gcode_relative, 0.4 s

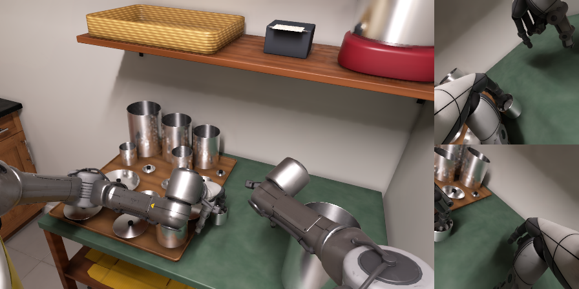R 738 31 104, 1 0 -100, 82 57 1, 57, tips 10 1 134, 16 101 135, 7 47 80, -11 43 71. L 615 152 65, 8 3 -100, -94 -34 -9, 104, tips 7 23 128, 18 -99 136, 5 -95 136, -11 -44 71. Base. Camera 153 -344 733, 58 62 -52, 75 -66 5

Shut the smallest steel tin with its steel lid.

T1 G91 G1 X0.0 Y0.0 Z0.0 A0.0 B0.0 C0.0 S57.8
T2 G91 G1 X0.0 Y-0.4 Z3.3 A0.0 B0.0 C0.0 S99.5
T2 M100 (thumb) -0.3 -3.1 0.6
T2 M100 (index) -1.2 -4.7 -0.2
T2 M100 (middle) -1.0 10.3 -2.8
